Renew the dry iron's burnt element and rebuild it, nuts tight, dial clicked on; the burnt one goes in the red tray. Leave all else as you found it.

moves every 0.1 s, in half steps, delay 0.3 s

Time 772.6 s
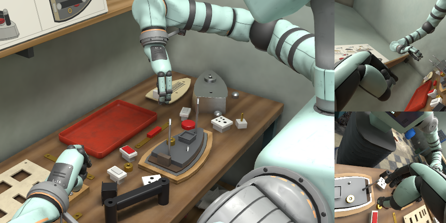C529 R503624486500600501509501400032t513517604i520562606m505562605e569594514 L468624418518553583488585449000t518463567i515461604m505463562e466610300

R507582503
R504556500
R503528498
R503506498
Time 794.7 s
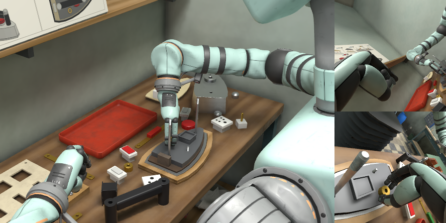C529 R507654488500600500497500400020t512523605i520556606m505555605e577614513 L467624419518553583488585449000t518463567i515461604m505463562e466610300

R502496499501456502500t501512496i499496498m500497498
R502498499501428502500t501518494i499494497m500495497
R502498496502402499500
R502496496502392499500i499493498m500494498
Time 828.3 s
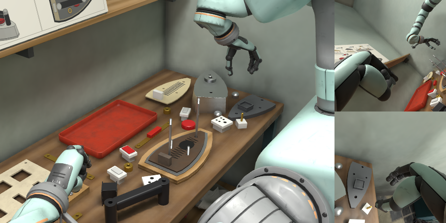C529 R550625526505600503600495506045t513510604i520568605m506568605e591560511 L467624419518553583488585449000t518463567i515461604m505463562e466610300

R449496416487606513500
R448496414488606515500
R449496412490606518500
R448496410493606519500
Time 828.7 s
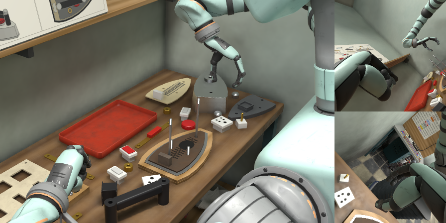C529 R538624508495599491575497434045t513510604i520568605m506568605e592572515 L467624419518553583488585449000t518463567i515461604m505463562e466610300

R448496410496606519500
R451500418500596519500e541488491
R454506427502588515500
R454520434502578515500
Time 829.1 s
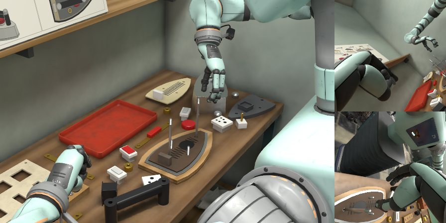C529 R525625489478598499507500400045t513510604i520568605m506568605e604575515 L467624419518553583488585449000t518463567i515461604m505463562e466610300

R455542443504568514500
R456558452503560512500
R459572465502544511500e431568518
R464584480502528506500e445626518
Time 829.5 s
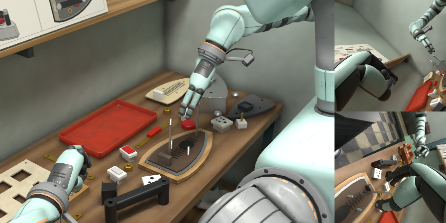C529 R515629475474595519446502416045t513510604i520568605m506568605e602574515 L467624418518553583488585449000t518463567i515461604m505463562e466610300

R478576495500516504500e472626508
R489556502e493586500
R496528500e499544498
Re500516500
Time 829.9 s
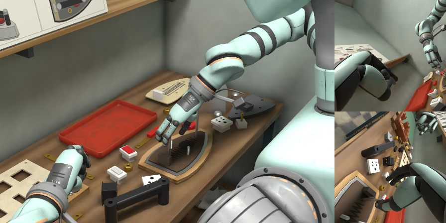C529 R506645470477593528425501434045t513510604i520568605m506568605e590594517 L467624418518553583488585449000t518463567i515461604m505463562e466610300

R502500499
hold
hold
hold
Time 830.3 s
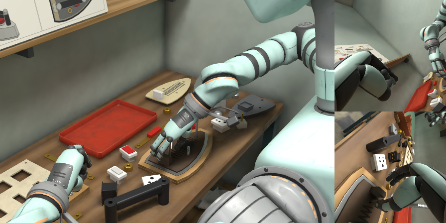C529 R505651470476593529424500435045t513510604i520568605m506568605e590599517 L468624418518553583488585449000t518463567i515461604m505463562e466610300

R502500499t500505500i500495500m500495500
R502502499500502500500t500511500i500489500m500490500e499514498
R502504499t500503500i500498500m500498500e502520499
R502504499t501515497i499493498m500493498e502518499
